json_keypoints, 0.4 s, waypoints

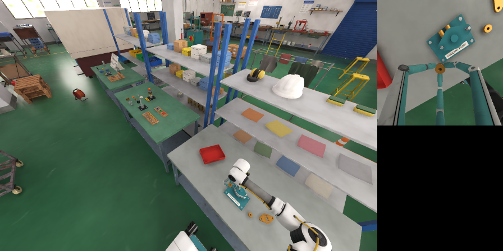R 511 84 983, 0 0 -100, -93 -36 0, 23, tips 0 -18 199, 16 9 199, -15 9 199. Base. Camera 37 53 1987, 50 50 -71, 71 -71 0
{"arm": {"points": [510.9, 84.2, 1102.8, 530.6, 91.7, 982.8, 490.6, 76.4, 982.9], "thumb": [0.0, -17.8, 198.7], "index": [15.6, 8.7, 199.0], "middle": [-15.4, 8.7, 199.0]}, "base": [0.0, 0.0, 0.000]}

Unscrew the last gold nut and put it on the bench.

{"arm": {"points": [462.5, 130.6, 1022.9, 474.2, 124.6, 902.9, 449.4, 136.9, 903.0], "thumb": [0.0, -8.6, 196.5], "index": [1.1, 1.7, 193.9], "middle": [-0.6, 0.8, 193.5]}}
